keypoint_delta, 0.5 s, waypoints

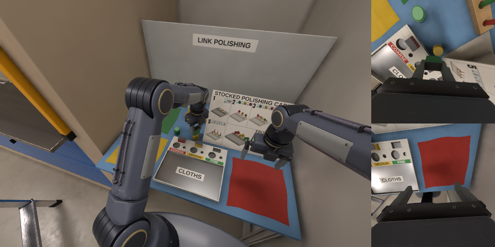R 271 495 278, 0 100 1, 95 0 -32, 110. L 55 601 526, 0 100 0, 82 0 57, 39. Base. Camera 718, 0 73 69, 100 0 0

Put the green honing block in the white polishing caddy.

R500500500 L570504448499499466498499532
